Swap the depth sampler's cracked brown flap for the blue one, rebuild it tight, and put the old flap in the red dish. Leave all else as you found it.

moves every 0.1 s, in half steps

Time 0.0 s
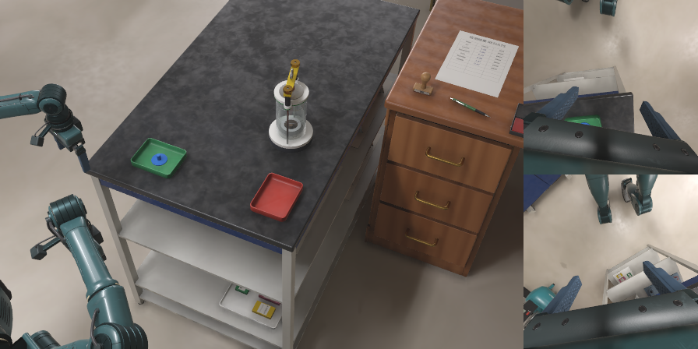C549 R392804442500600501430499572110e425762375 L360819541499600500431500572110e286774532

hold
R500496500 L500496500
R500486500e500486500 L500486500e500486500
R500474500e500472500 L500472500e500472500
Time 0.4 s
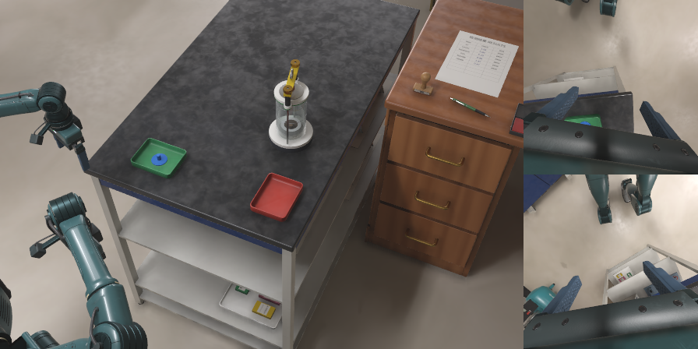C549 R392801442500600501430499572110e425761375 L360816541499600499431500572110e286772532

R500462500e500462500 L500462500e500462500
R500452500e498458501 L500454500e502458499
R500452500e498458501 L500452500e502458499
R500460500e500460500 L500458500e500460500
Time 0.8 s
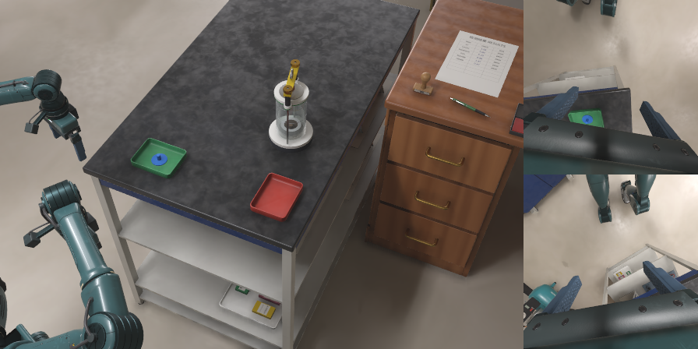C549 R392791442500600501430499572110e425752375 L360806541499600500431500572110e286763532

R500458500e500460500 L500458500e500460500
R500460500e500460500 L500462500e500460500
R500462500e500460500 L500462500e500460500
R500462500e500460500 L500462500e500460500
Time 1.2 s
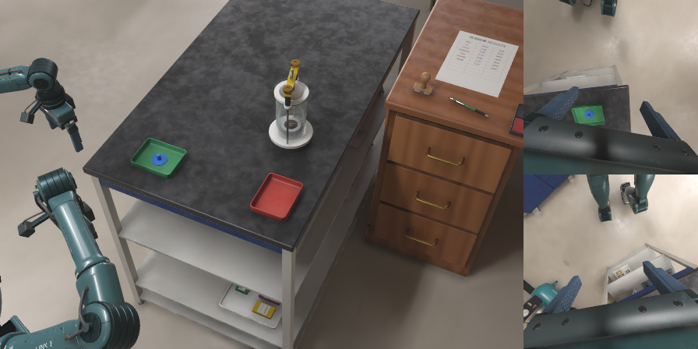C549 R392782442500600501430499572110e425743375 L360798541499600500431500572110e286754532

R500460500e500460500 L500458500e500460500
R500460500e500460500 L500460500e500460500
R500462500e500460500 L500462500e500460500
R500462500e500462500 L500462500e500462500
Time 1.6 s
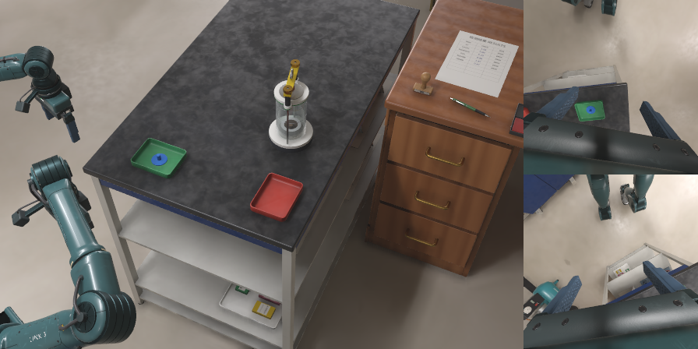C549 R392774442500600501430499572110e425734375 L360789541499600500431500572110e286746532

R500462500e500464500 L500462500e500462500
R500468500e502464499 L500468500e498464501
R500478500e503468500 L500478500e500468503
R500490500 L500490500
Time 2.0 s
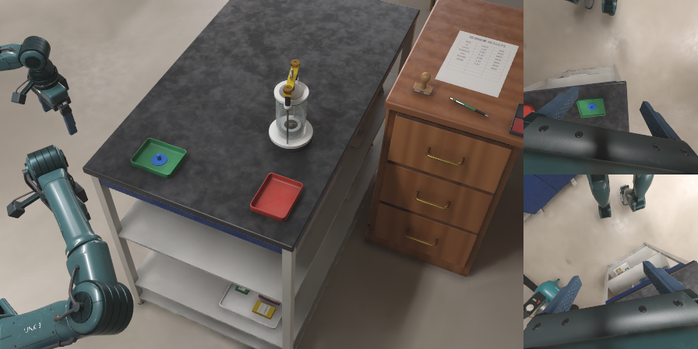C549 R392767442500600501430499572110e425727375 L360782541499600500431500572110e286738532

hold
hold
hold
hold
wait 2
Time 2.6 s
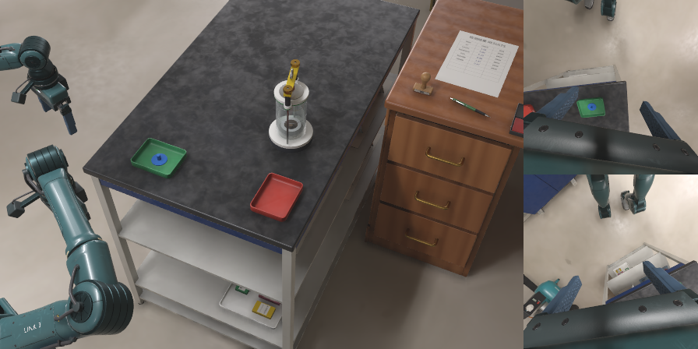C549 R392767442500600501430499572110e425726375 L360783541499600500431500572110e286737532

L500504503504500502500
L498510507508502504500
L495514509511504504500
L494518512513504507500
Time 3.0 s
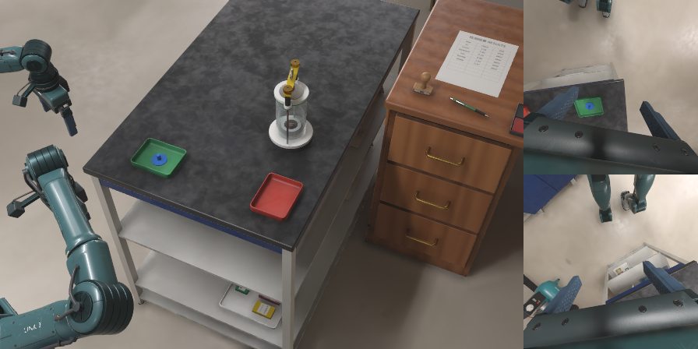C549 R392767442500600501430499572110e425726375 L359785542497600505432494573110e286737532

L494520515519504508500e505508503
L494522518523506510500
L493524521526508510500
L495524522530510509500e507508502
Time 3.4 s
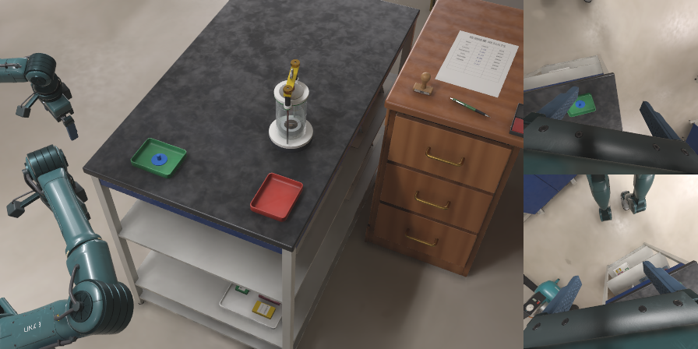C549 R392767442500600501430499572110e425726375 L358790546491597522436477574110e288738532

L498524522533512509500e508512504
L502522524536514510500e510510502
L506518523537518508500e510510502
L511514520539522504500e507512502
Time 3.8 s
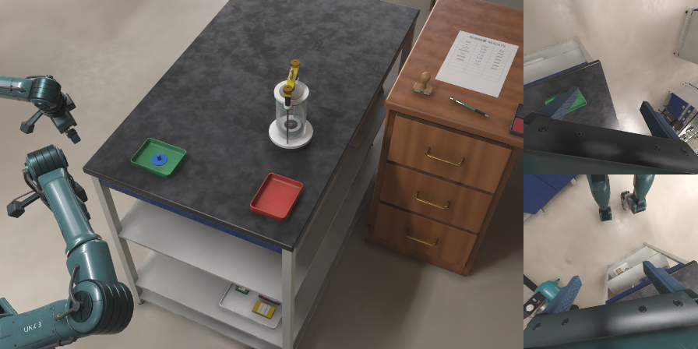C549 R392767442500600501430499572110e425726375 L358794551488587548447454571110e290741533

L515510516541524503500e507512502
L524506511541528500500e508514504
L537502504540534496500e507516505
L547498498537540491500e502520506
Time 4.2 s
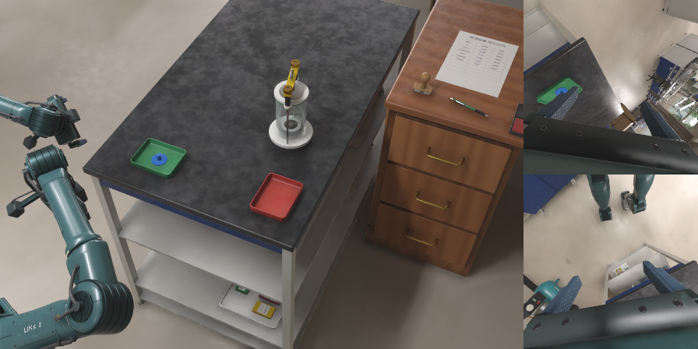C549 R392767442500600501430499572110e425726375 L364796554502567574462432563110e291744534

L559494491534548488500e495522507
L573488482532556485500e489530509
L585476475529564485500e479538512
L590462474530572486500e470540511
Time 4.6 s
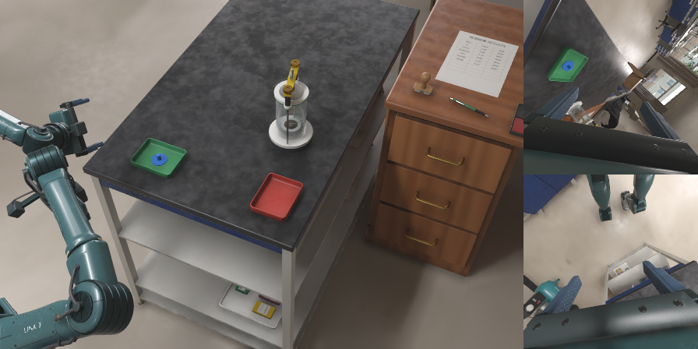C549 R392767442500600501430499572110e425726375 L379793550541547578480421558110e289750536

L581450479534572488500e458540511
L563442483538566490500e449542510
L546438487545560492500e447540507
L531436488551556493500e448534503
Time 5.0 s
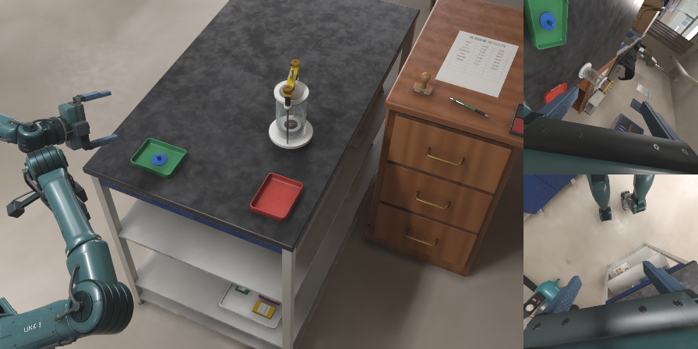C549 R392767442500600501430499572110e425726375 L394781546579522557499407538110e280759537

L516438488556552496500e446528500
L501446489560546498500e445530498
L490454488564542500500e448526496
L480464485568538502500e449520494
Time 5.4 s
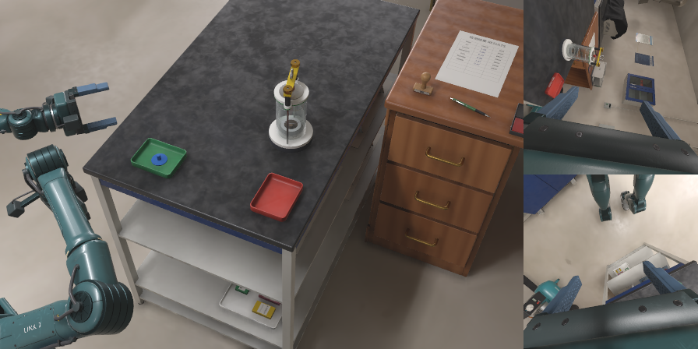C549 R392767442500600501430499572110e425726375 L395770543595502530504400492110e269765537

Re502500499 L472478481569536503500e450522492
L465492482569534506500
L461504483567530507500
L459514484566528509500
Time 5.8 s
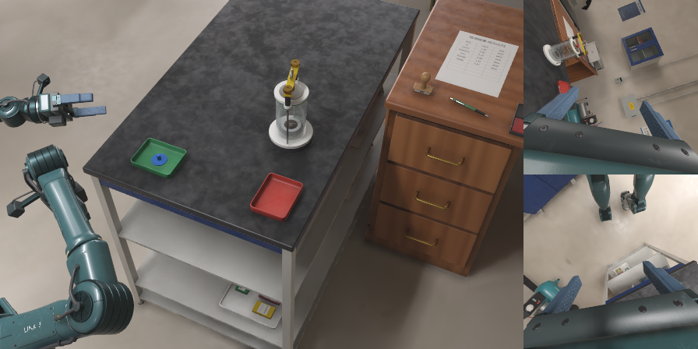C549 R392767442500600501430499572110e425726375 L388767539600497504500419442110e258768535

L456524487563526511500
L453532489560526514500
L451536493555524515500
L452540498551522516500
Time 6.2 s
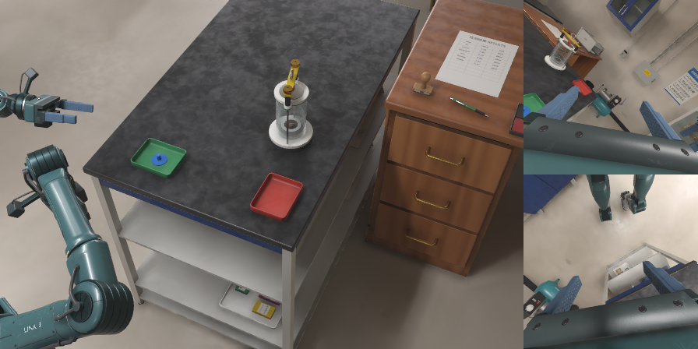C549 R392767442500600501430499572110e425726375 L377774536598510485492453412110e249771531

L453540499548520515500
L454540503542518515500
L455538505535518515500
L458536505531516516500
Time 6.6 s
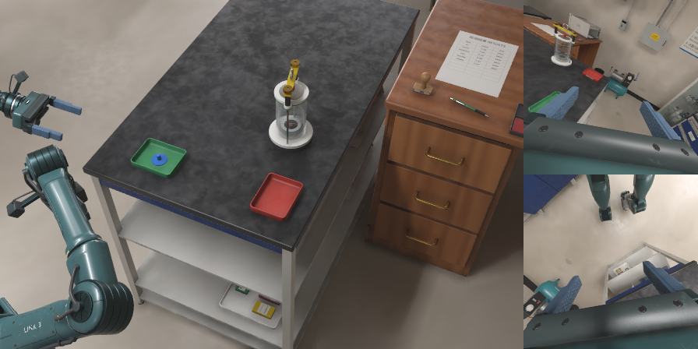C549 R392767442500600501430499572110e425726375 L367783537593528477482483403110e243770529

L464530506527514514500
L469526507522510511500
L475520504516508507500
L481516502511506507500
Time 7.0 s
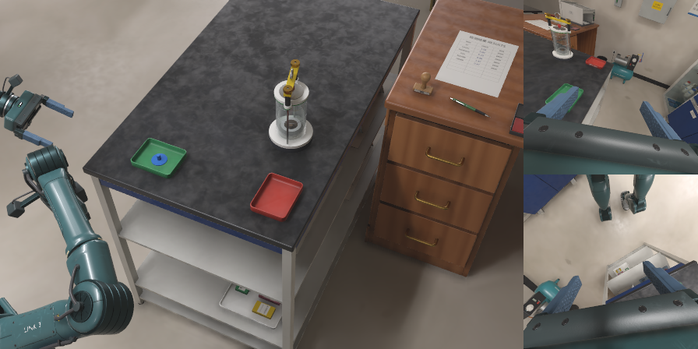C549 R392767442500600501430499572110e425726375 L360789538588539475474498403110e240769527

L490508503507504505500
L496504501
hold
L500500500
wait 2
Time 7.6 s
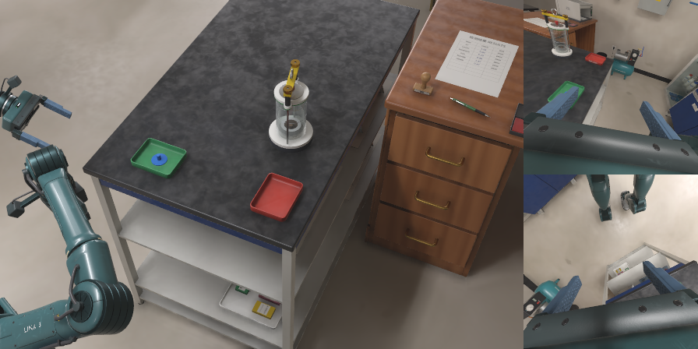C549 R392767442500600501430499572110e425726375 L358790538587542475472500404110e240769527

hold
B500498501
B501497502
B501495503
B501494504
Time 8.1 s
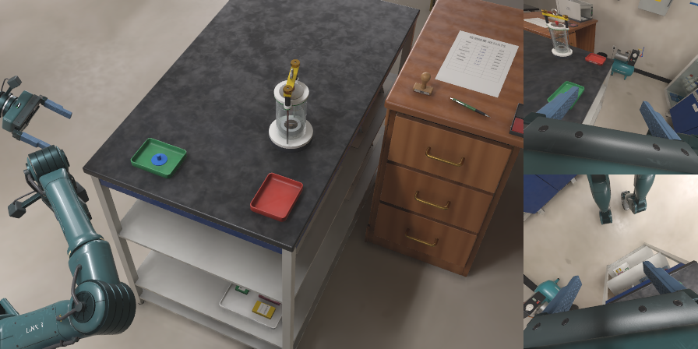C549 R393767442500600501430499571110e427726375 L359790538587542475473500404110e240769526

B501493505
B501491506
B502489507
B502488508
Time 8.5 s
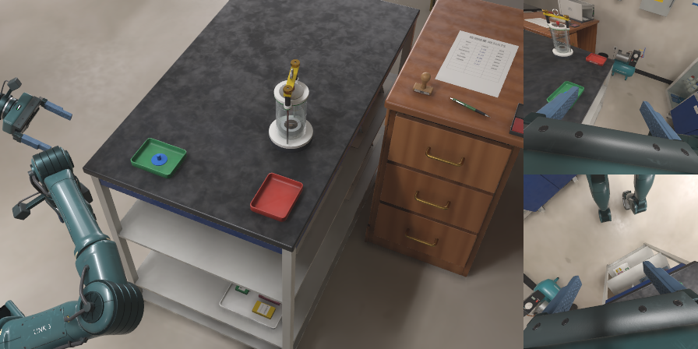C549 R396767441500600501429499570110e430726375 L359790536588542477475500403110e241769522

B502487509
B502486509
B503484510
B503483511
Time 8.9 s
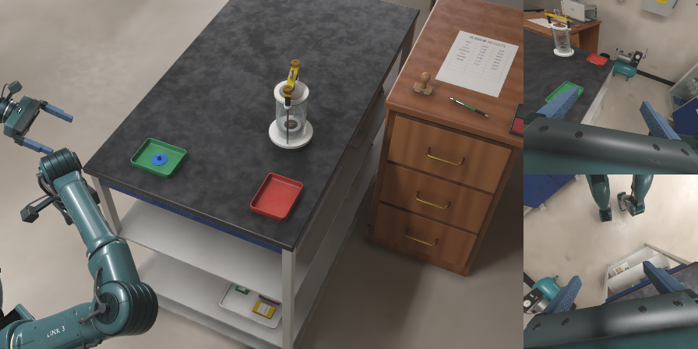C549 R400767439500600501427499568110e437726375 L361790534588542479477500403110e243769516

B503482513
B503480513
B504479514
B504478515
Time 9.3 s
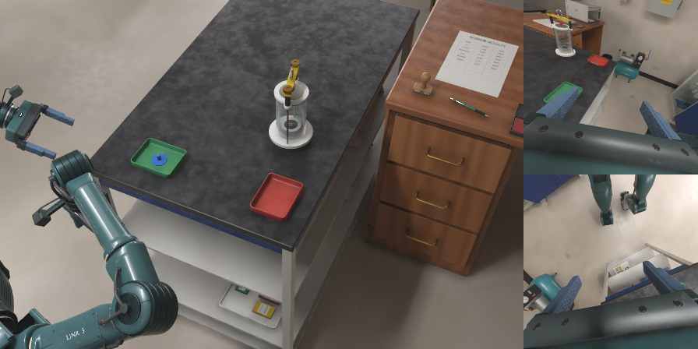C549 R406767438500600501424499565110e445726375 L363790531589542483481500402110e246769508

B504477516
B504475516
B505474517
B505473518
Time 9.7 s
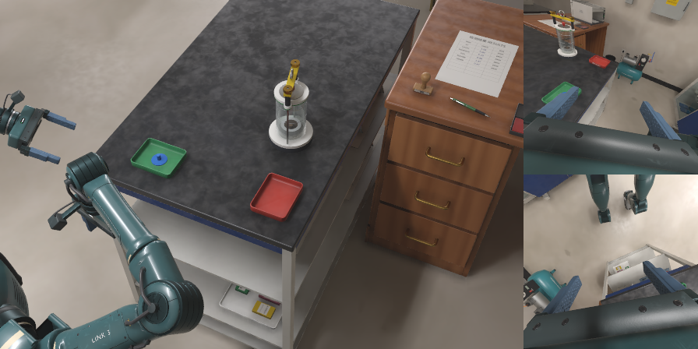C549 R413767436500600501421499561110e456726375 L366790527590542488486500401110e250769498

B505472518
B505471519
B505470520
B505469521
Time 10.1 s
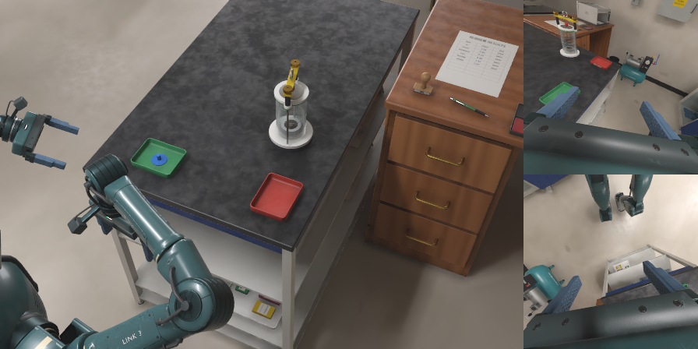C549 R422767435500600501417499556110e468726376 L369790522590542493492500400110e256769487

B506468521
B506468521
B506467522
B506466523
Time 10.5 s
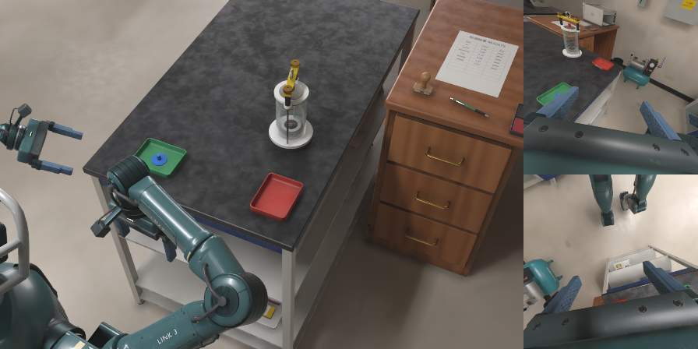C549 R432767434500600501414499551110e482726378 L374790518591542499499500400110e263769475

B506465523
B507464524
B507463524
B507463525
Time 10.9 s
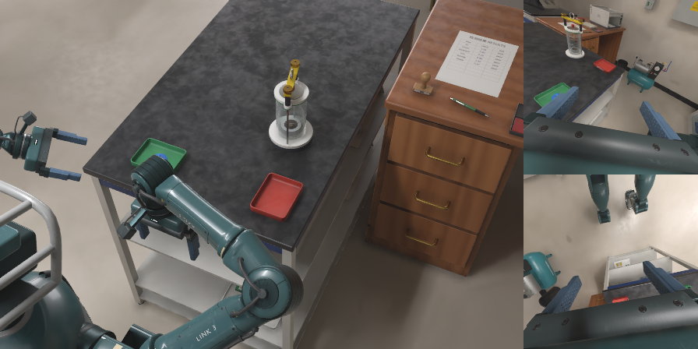C549 R444767433500600501410499544110e497726382 L379790513591542506506500400110e271769462

B507463525
B507462525
B507461525
B507461526
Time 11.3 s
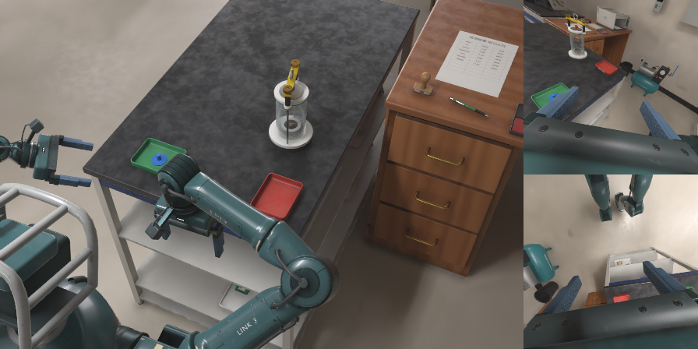C549 R455767434500600501407499537110e513726387 L385790508590542513514500401110e282769449

B507461526
B507461526
B507460527
B507460527
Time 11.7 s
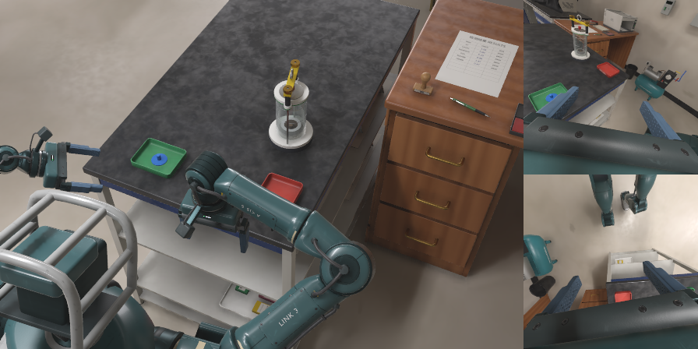C549 R468767435500600501404499529110e529726393 L391790503588542520522500403110e293769436

B507460527
B508460526
B508460526
B507460527
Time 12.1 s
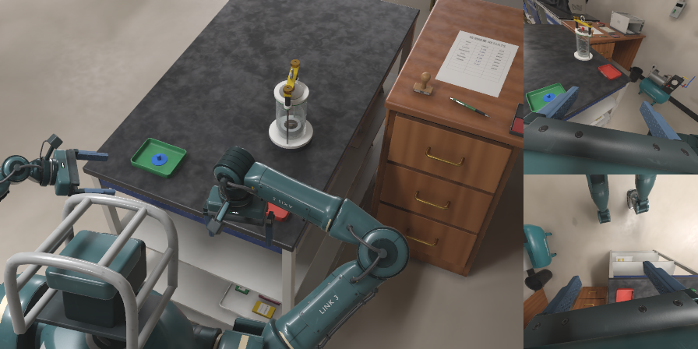C549 R480767438500600501402499521110e545726401 L398790500586542527530500405110e306769424

B507460527
B507460527
B508460526
B508460526
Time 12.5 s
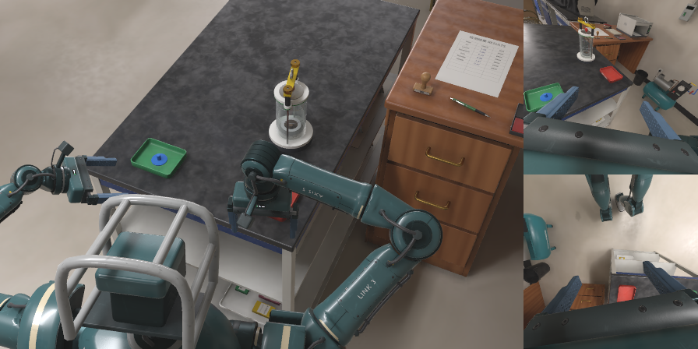C549 R492767442500600501401499513110e559726410 L406790496584542535538500408110e320769413

B507460526
B507461526
B507461526
B507462526
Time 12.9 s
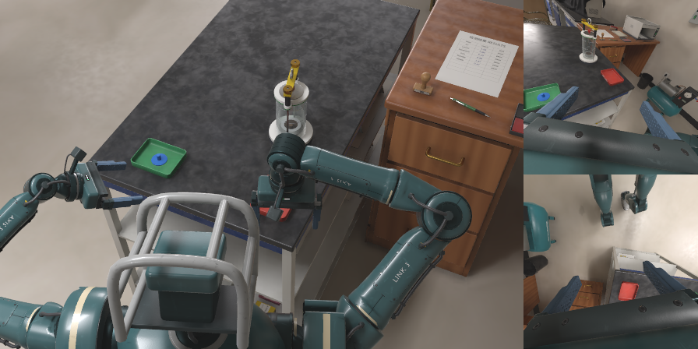C549 R504767446499600501400499505110e573726420 L413790493581542541545500411110e334769404

B507462525
B507463525
B507463524
B506464524
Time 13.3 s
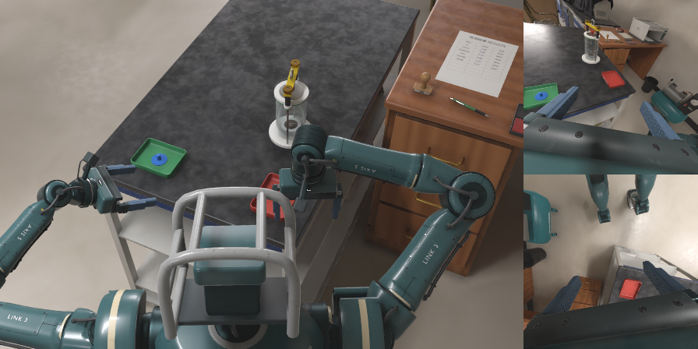C549 R514767451499600501400499497110e586726431 L420790492577542547552500415110e349769396

B506464524
B506465523
B506466522
B506467522
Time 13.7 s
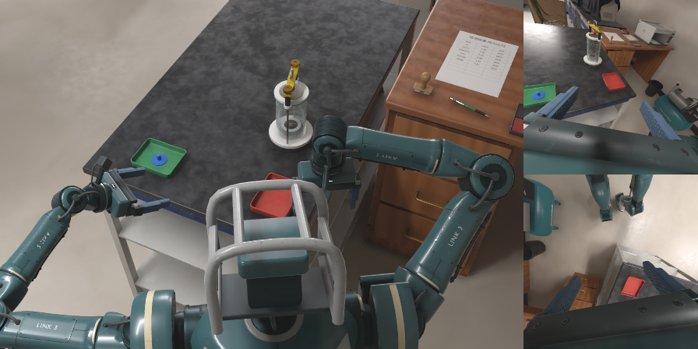C549 R524767457499600501400499490110e597726441 L427790490574542553558500419110e363769390

B506468522
B506469521
B506469520
B505470519
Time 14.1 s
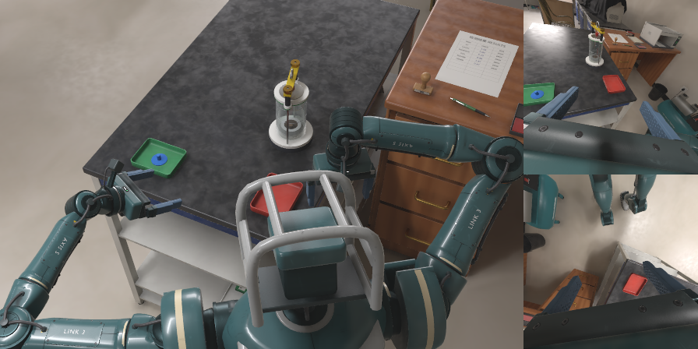C549 R532767462499600501401499484110e606726452 L433790489570542557563500423110e375769385

B505471519
B505473519
B505474518
B504475517
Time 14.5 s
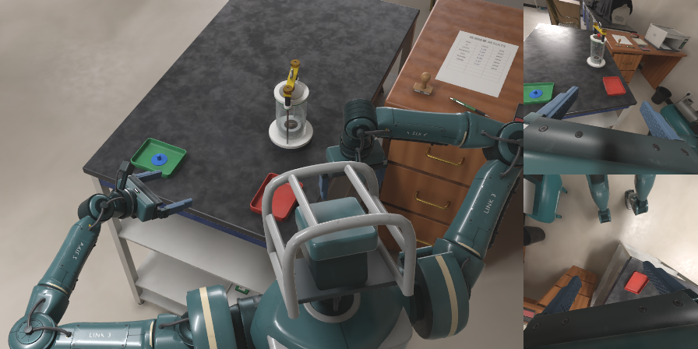C549 R539767468499600500402499478110e613726462 L439790489567542561568500426110e387769381

B504476516
B504477515
B504478514
B503479513
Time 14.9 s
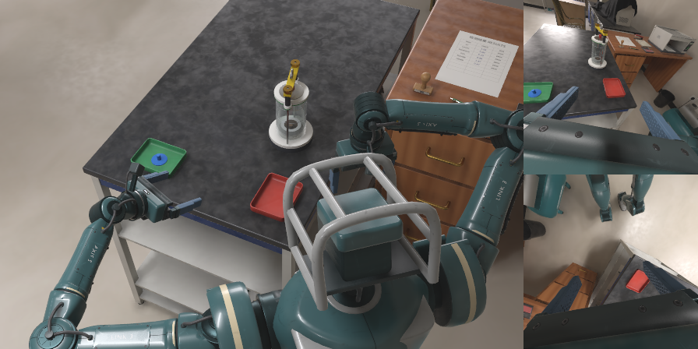C549 R544767472499600500404499473110e619726470 L443790489564542565571500430110e397769379

B503481513
B503482512
B503483511
B503485510
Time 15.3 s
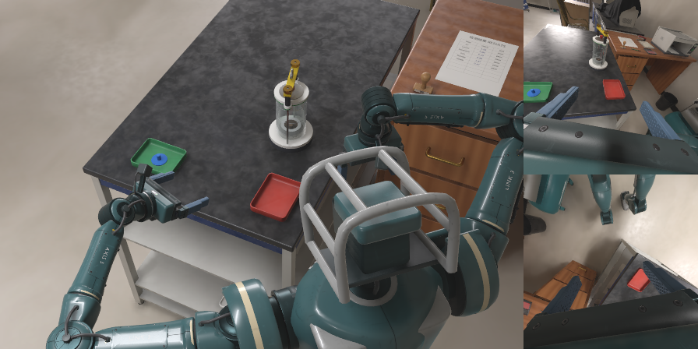C549 R548767476499600500405499470110e623726476 L447790489561542567574500432110e405769378

B502486509
B502487509
B502489508
B502490506
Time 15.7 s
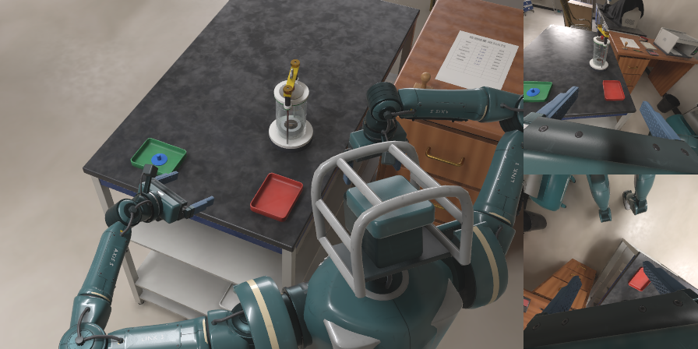C549 R551767479499600500406499467110e626726481 L450790489559542569576500434110e410769376

B501492505
B501493505
B501495504
B501496503
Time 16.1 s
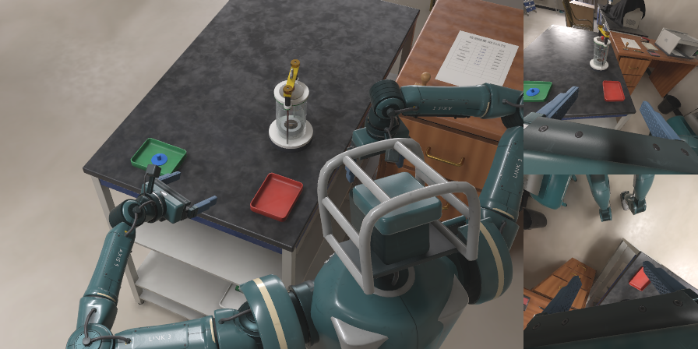C549 R553767481499600500406499466110e627726484 L451790489558542569576500436110e413769376

B500497502
hold
B501499500
B502497501
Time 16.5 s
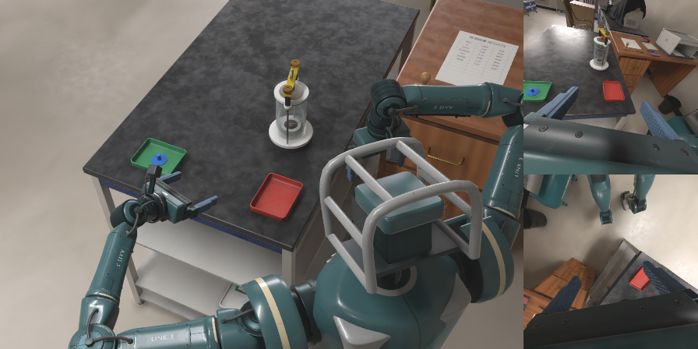C549 R553767481499600500406499465110e628726485 L451790489558542570577500436110e414769376

B503494503
B505491505
B506488506
B508486507
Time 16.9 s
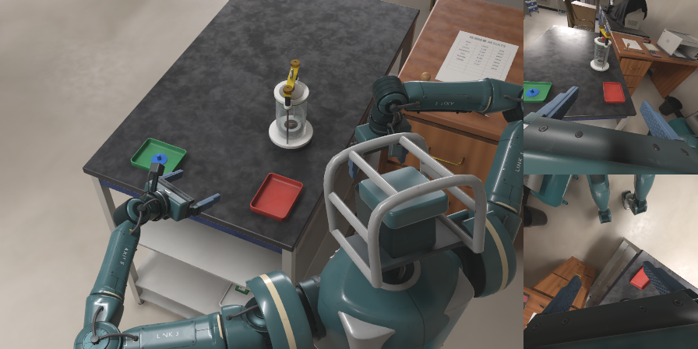C549 R555767484499600500407499464110e629726489 L453790491557542570578500437110e417769377

B509484509
B510481510
B511479511
B513477513
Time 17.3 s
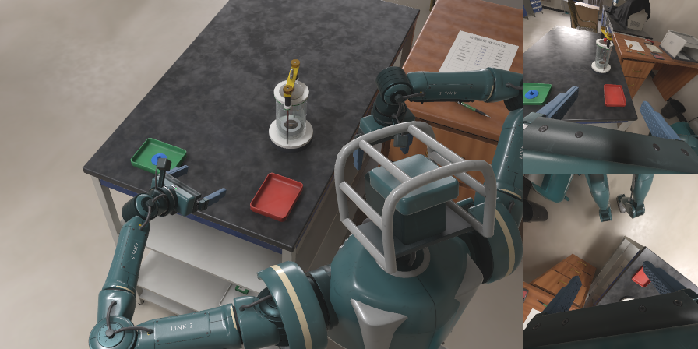C549 R558767491499600500408499461110e632726498 L456790495555542572579500439110e424769380

B515475514
B516473515
B516471515
B517469516
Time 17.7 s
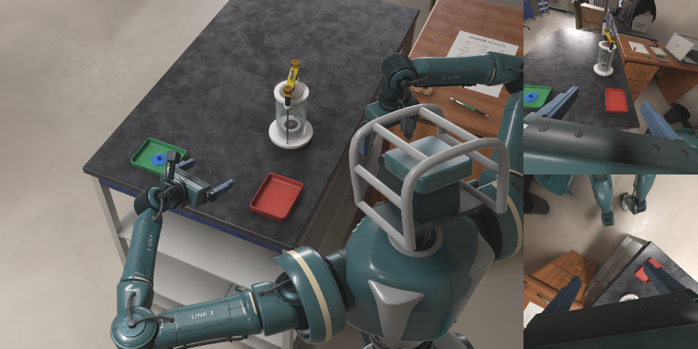C549 R562767502499600500410499457110e636726512 L460790501552542574582500443110e433769385

B518467518
B519466519
B519465519
B520464519
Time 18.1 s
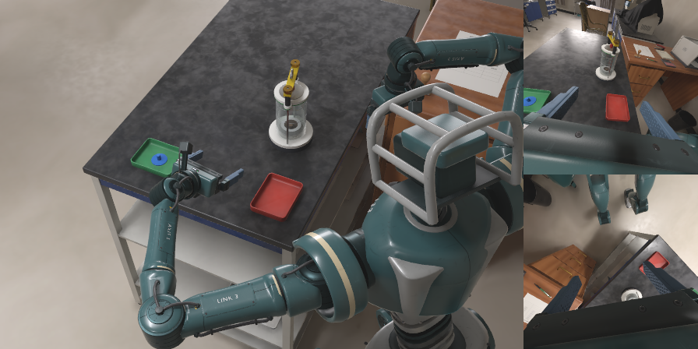C549 R567767516499600500412499452110e640726530 L465790509547542577585500448110e445769392

B521463520
B521463520
B521462520
B522461521
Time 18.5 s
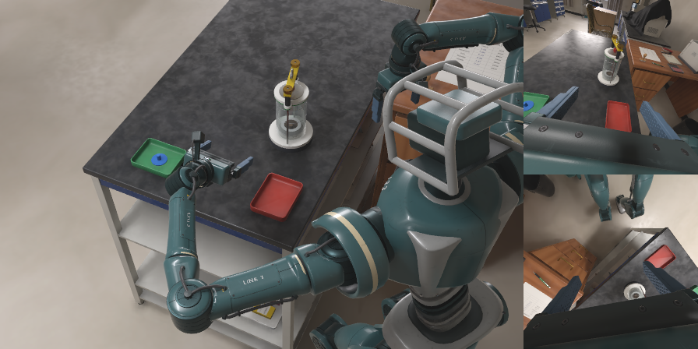C549 R572767532499600500415499447110e644726550 L471790518543542580588500453110e458769400

B522461521
B522462521
B522462521
B522462520
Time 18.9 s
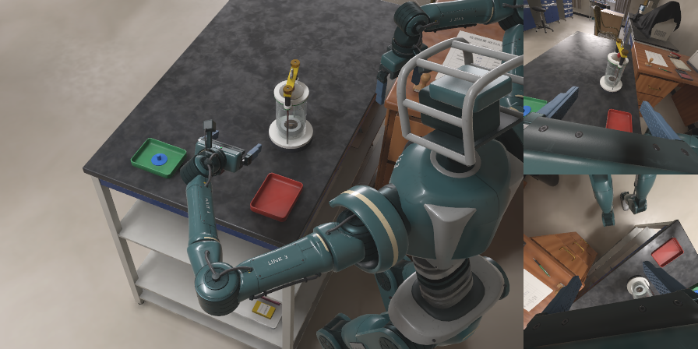C549 R576767548499600500419499441110e646726572 L475790528537542583591500459110e470769409

B521462520
B520463520
B520465519
B520466518
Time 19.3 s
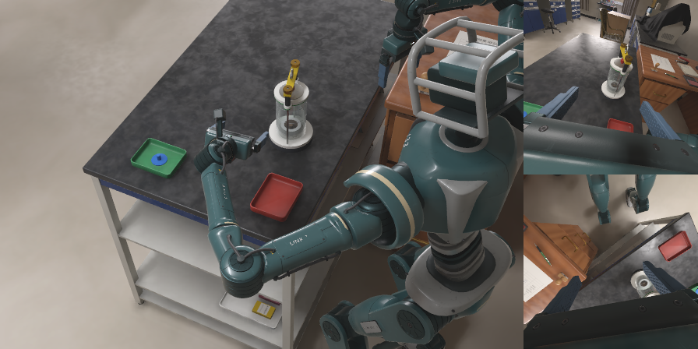C549 R578767564499600500423499437110e647726592 L479790538532542585594500465110e481769419

B519467518
B518468518
B517469517
B516471515
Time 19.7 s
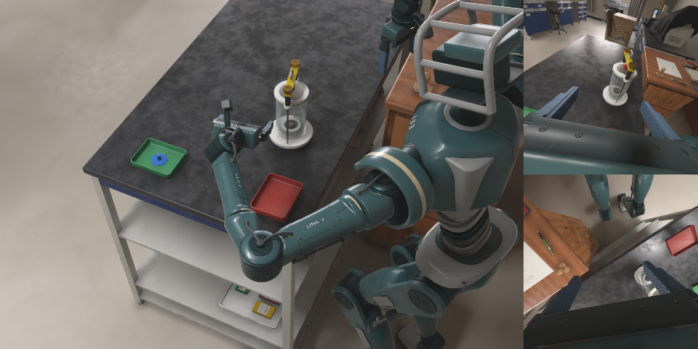C549 R579767578499600500426499432110e647726609 L482790547527542586595500470110e491769428

B514473514
B513475513
B513478512
B512480511
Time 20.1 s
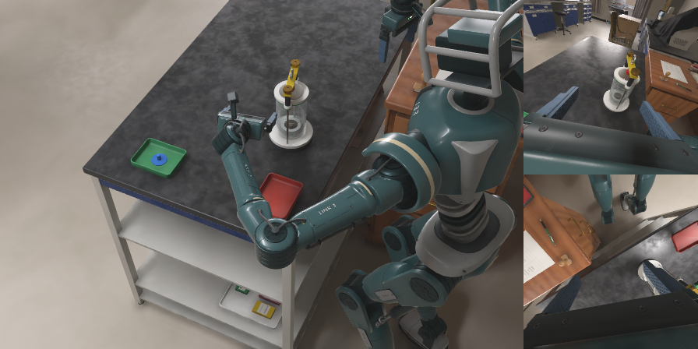C549 R580767589499600500429499429110e646726623 L484790554524542588596500474110e497769435

B510482510
B508484509
B507487507
B506489505
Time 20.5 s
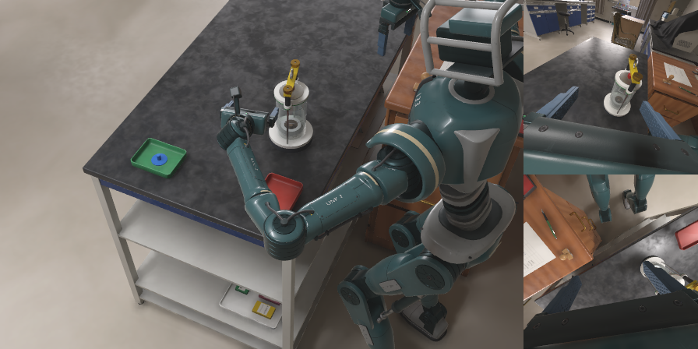C549 R580767596499600500431499428110e645726632 L485790558521542588597500476110e502769440

B504492504
B503495503
B502497502
hold
